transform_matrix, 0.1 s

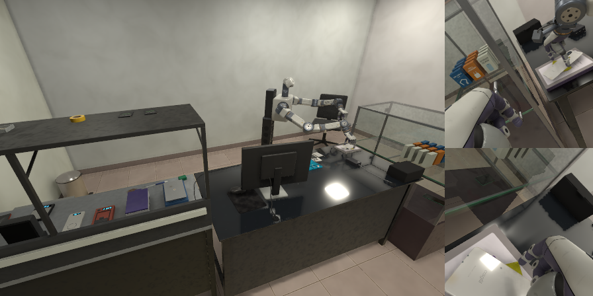R 766 -240 802, -3 2 -100, 89 -46 -3, 50, tips 15 2 125, 15 91 127, 7 44 65, -10 42 57, -22 41 52. L 664 93 938, -1 -21 -98, -76 63 -13, 21, tips 15 -21 124, 15 -72 125, 6 -43 74, -10 -40 66, -21 -40 59. Base. Camera 523 -2408 1710, -43 79 -45, 89 46 -3
right matrix: 0.459 0.888 -0.025 0.766 0.888 -0.459 0.018 -0.240 0.004 -0.031 -1.000 0.802; gripper: 0.050; thumb: 0.015 0.002 0.125; index: 0.015 0.091 0.127; middle: 0.007 0.044 0.065; ring: -0.010 0.042 0.057; little: -0.022 0.041 0.052
left matrix: -0.648 -0.762 -0.007 0.664 -0.743 0.634 -0.212 0.093 0.166 -0.132 -0.977 0.938; gripper: 0.021; thumb: 0.015 -0.021 0.124; index: 0.015 -0.072 0.125; middle: 0.006 -0.043 0.074; ring: -0.010 -0.040 0.066; little: -0.021 -0.040 0.059
base: 0.000 0.000 0.000

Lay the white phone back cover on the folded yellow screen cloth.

right matrix: 0.459 0.888 -0.026 0.766 0.889 -0.458 0.018 -0.240 0.004 -0.031 -1.000 0.809; gripper: 0.060; thumb: 0.015 -0.005 0.125; index: 0.015 0.098 0.126; middle: 0.007 0.043 0.072; ring: -0.010 0.041 0.061; little: -0.021 0.040 0.057
left thumb: 0.015 -0.022 0.124; index: 0.015 -0.073 0.125; ring: -0.010 -0.041 0.066
